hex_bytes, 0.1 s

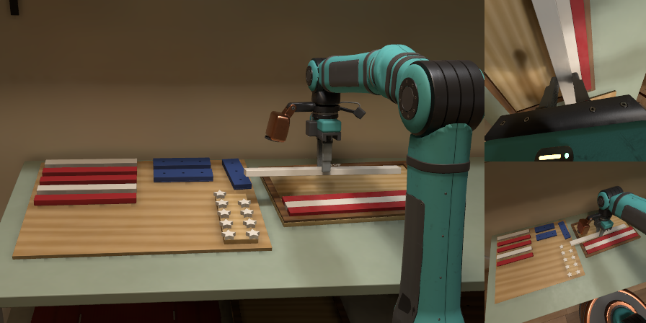R 236 715 1508, 4 97 -22, 18 -22 -96, 27. Camera 823, 2 43 90, 100 -5 0

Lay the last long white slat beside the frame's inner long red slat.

90F7BD8457D580780BD29
